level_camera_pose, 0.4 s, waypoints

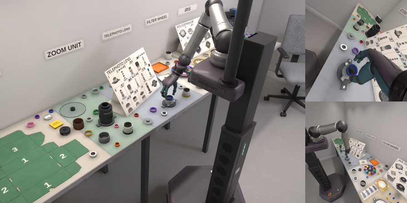R 138 984 1497, -1 100 -2, -81 -2 -59, 51, tips 15 13 125, 24 79 126, 6 80 126, -10 42 57, -22 41 52. Base. Camera 1056, 2 57 82, 100 -3 0
R535746624499600498419498441051t500500500i500500500m500500500r500500500l500500500 B500500500

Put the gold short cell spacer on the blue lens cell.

R505739595500600499411499455055t501499500i500503500m500501500r500499506l501497506
